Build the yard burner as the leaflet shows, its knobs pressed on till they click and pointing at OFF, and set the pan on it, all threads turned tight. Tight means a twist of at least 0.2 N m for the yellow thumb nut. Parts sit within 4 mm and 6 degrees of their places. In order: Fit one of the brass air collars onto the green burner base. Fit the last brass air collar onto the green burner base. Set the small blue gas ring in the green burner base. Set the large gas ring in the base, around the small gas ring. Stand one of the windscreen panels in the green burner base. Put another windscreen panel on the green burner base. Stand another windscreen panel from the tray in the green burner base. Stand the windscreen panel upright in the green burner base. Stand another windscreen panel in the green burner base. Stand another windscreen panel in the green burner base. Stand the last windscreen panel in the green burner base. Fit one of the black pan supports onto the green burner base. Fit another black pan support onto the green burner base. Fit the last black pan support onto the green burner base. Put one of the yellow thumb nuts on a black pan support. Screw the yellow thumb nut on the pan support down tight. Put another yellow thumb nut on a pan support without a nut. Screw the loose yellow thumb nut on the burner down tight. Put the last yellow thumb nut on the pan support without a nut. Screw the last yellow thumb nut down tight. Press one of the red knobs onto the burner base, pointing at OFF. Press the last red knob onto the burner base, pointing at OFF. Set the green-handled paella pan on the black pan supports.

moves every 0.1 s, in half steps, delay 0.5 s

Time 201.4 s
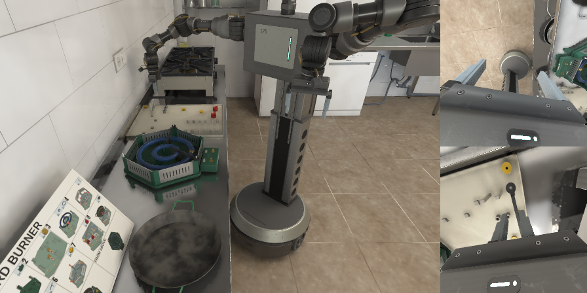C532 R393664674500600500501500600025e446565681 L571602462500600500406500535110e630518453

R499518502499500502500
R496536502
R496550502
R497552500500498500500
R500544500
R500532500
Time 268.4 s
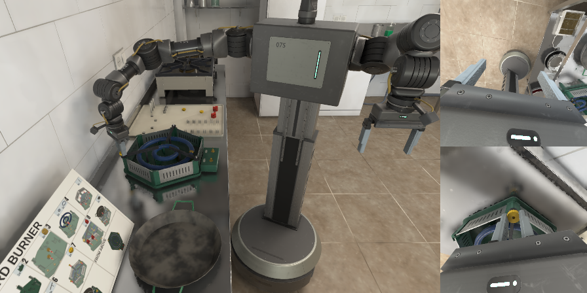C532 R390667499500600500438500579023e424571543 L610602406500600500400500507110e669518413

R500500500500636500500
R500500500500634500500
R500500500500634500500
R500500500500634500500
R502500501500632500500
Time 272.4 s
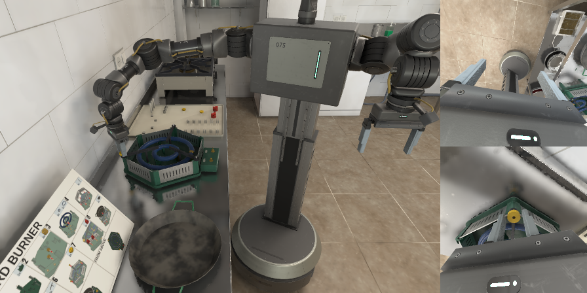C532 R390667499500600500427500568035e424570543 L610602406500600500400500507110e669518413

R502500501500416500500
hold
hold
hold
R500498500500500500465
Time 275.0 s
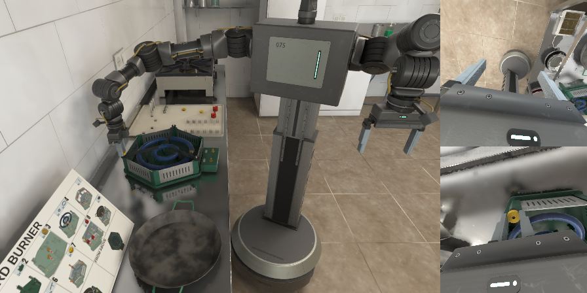C532 R390667499500600500506500600024e424573543 L610602406500600500400500507110e669518413

R500500500500630500500
R500500500500630500500e502506501
R500500500500630500500
R500500500500630500500
R500502500500624500500
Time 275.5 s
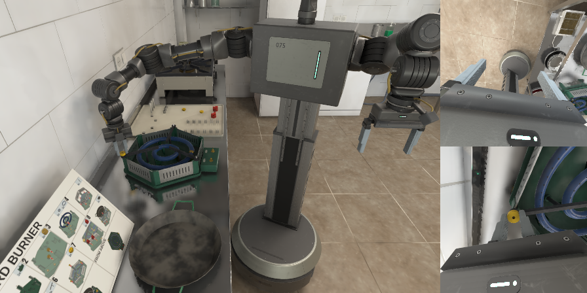C532 R390667499500600500591500540024e424576544 L610602406500600500400500507110e669518413

R500500500500582500500
R500500500500536500500
hold
hold
hold
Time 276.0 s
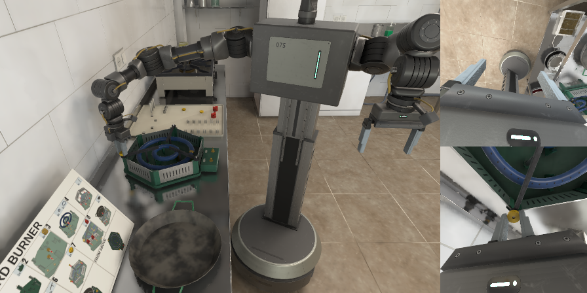C532 R390667499500600500578500438024e425579545 L610602406500600500400500507110e669518413

R500500500500538500500
R500502500500572500500e498492499
R500502500500562500500
R500500500500530500500
hold
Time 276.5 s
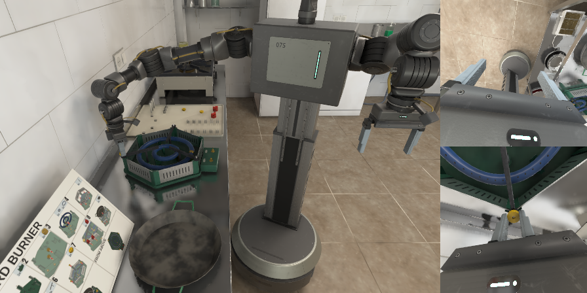C532 R390667499500600500551500414024e425580545 L610602406500600500400500507110e669518413

hold
hold
R500500500500518500500
R500500500500534500500
R500500500500532500500
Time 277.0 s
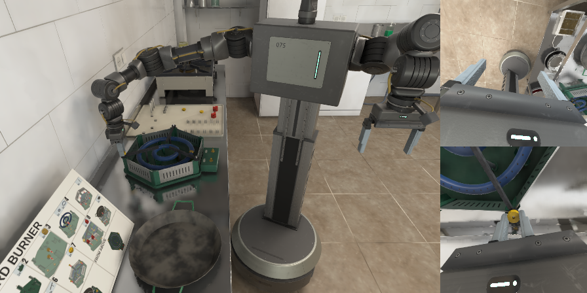C532 R390667499500600500519500402023e425579544 L610602406500600500400500507110e669518413

hold
hold
hold
R500500500500502500512
hold
hold
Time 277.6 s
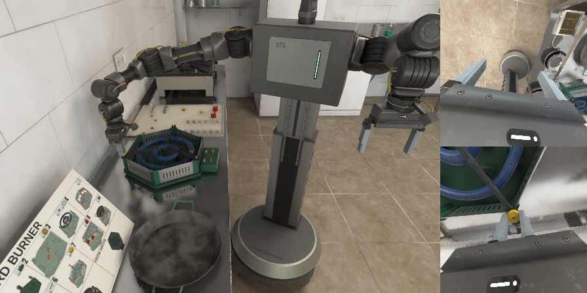C532 R390667499500600500504500400023e425580544 L610602406500600500400500507110e669518413

hold
R500490500
R500472500
R500458500
R502454501e494468508
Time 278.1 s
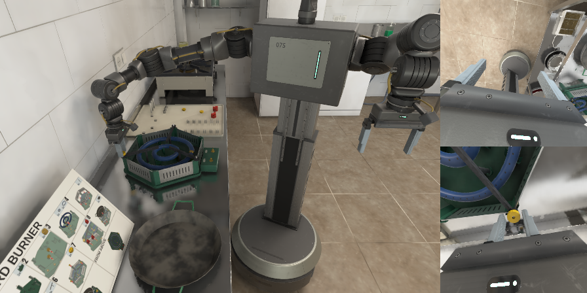C532 R390667499500600500502500400035e425580544 L610602406500600500400500507110e669518413

R503464500e493468502
R502480501
hold
hold
hold
B500500497
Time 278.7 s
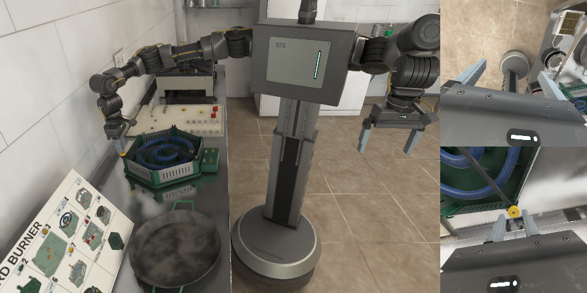C532 R390661499500600500502500400035e424576546 L610602406500600500400500507110e669518413

B500500490
B500500479
R498500503 B500500467
L496498502 B500500456
B500500447
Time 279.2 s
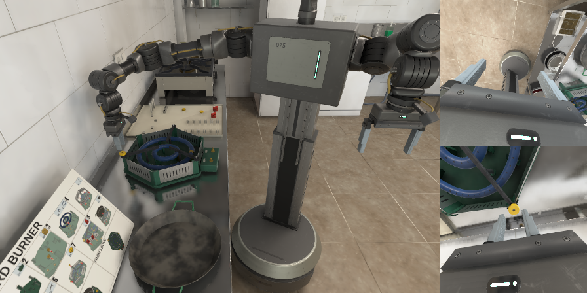C532 R390658499500600500502500400035e424574546 L610602406500600500400500507110e669518413

L496500502 B500500438
R500500503 B500500431
B500500427
L500498500 B500500423
B500500420
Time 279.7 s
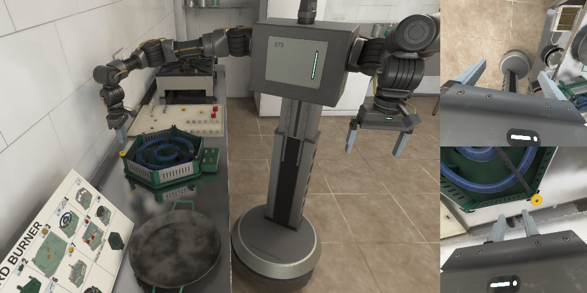C532 R388658517500600500493500400035e425574561 L599602404500600500401500516110e658518406

R500500503 L499498502 B500500420
B500500421
B500500423
B500500428
R501498498 B500500434
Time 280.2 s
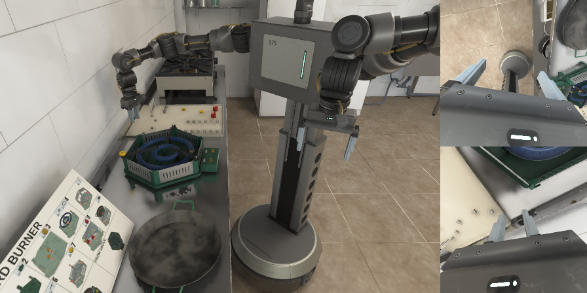C532 R390658568500600500467500405035e437574600 L564602404500600500409500541110e622518391

B500500442
B500500451
R500498497 L502500497 B500500461
B500500471
R498498496 B500500482
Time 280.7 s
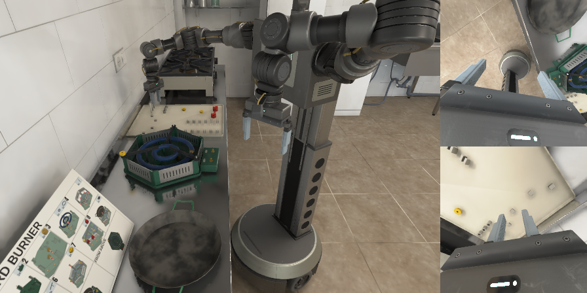C532 R407658622500600500442500419035e462574640 L528602416500600500424500565110e580518386

L502502497
R499500494
L502500497
hold
hold
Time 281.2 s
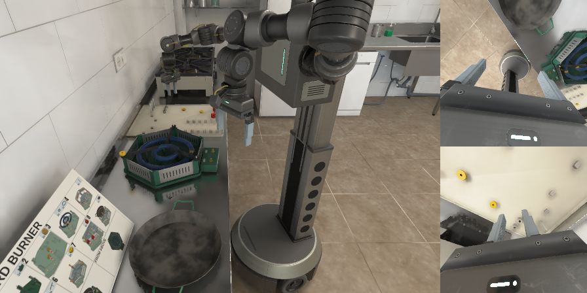C532 R425658651500600500429500430035e482574659 L508602427500600500436500577110e555518389

hold
hold
hold
R500500500500498500500
R505506504500488500500
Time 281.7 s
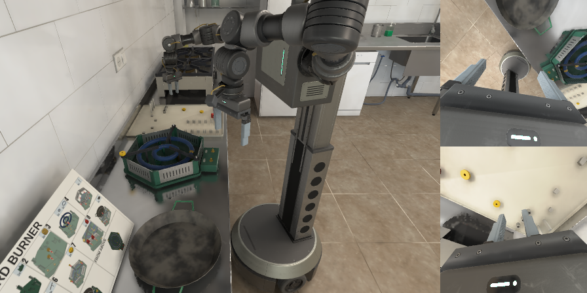C532 R426658652500600500428500431035e483574660 L507602427500600500437500578110e553518389

R510514510500474500507
R513518513500456500500
R510518513500440500500
R511516511500428500500
R513516513500420500500
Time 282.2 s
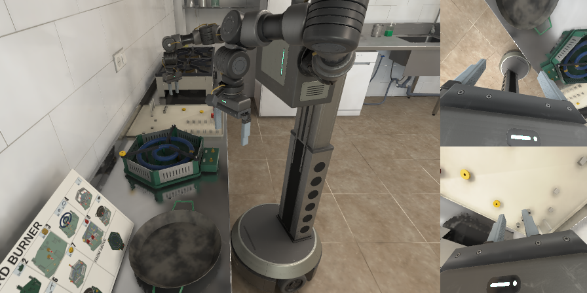C532 R426658652500600500428500430035e483574659 L507602427500600500437500578110e553518389

R513516513500418500500
R513518513500416500500
R511518511500416500500
R511518511500416500500
R509516512500416500500
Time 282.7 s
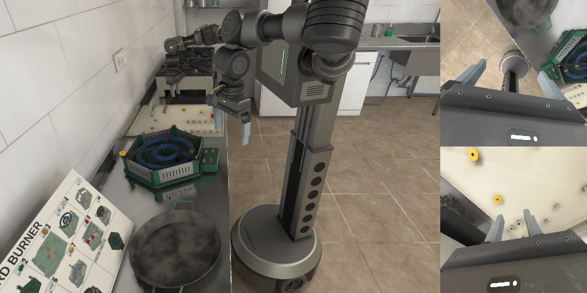C532 R428662654500600500460500408042e484574661 L507602427500600500437500578110e553518389

R511516511500416500500e504492505
R511516511500416500500
R511514511500416500500
R510514510500416500500
R510514510500416500500
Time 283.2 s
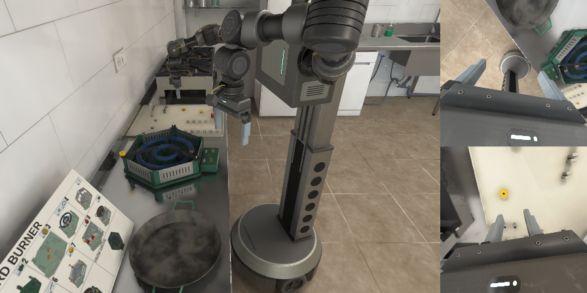C532 R431666657500600500529500404042e487575663 L507602427500600500437500578110e553518389

R508514509500416500500
R508514509500420500500
R508512509500430500500
R510512510500442500500
R511516511500460500500
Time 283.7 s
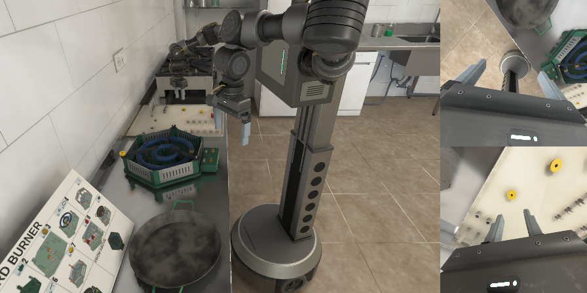C532 R434670660500600500584500446042e488574664 L507602427500600500437500578110e553518389

R515520514500476500500
R512520514500490500500
R510516513
R507512508
R506508505
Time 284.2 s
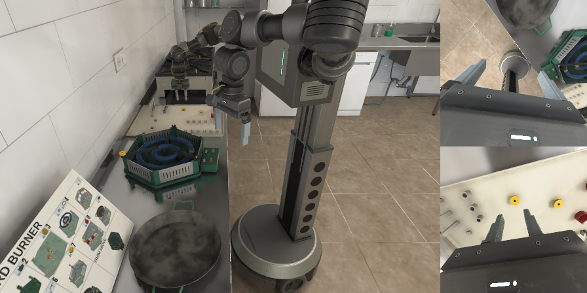C532 R435674662500600500600500506042e488574665 L507602427500600500437500578110e553518389

R505504504
hold
R502502501
hold
hold
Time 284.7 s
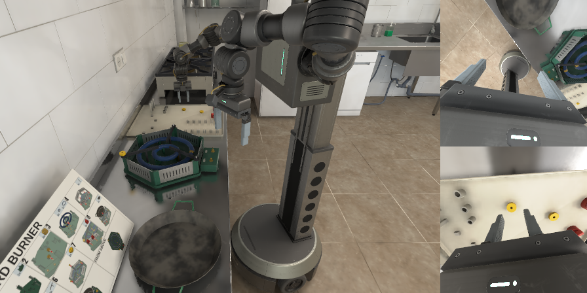C532 R438678665500600500599500517042e490575665 L507602427500600500437500578110e553518389

hold
R492518497
R486536492499498502500
R488554493
R492558497
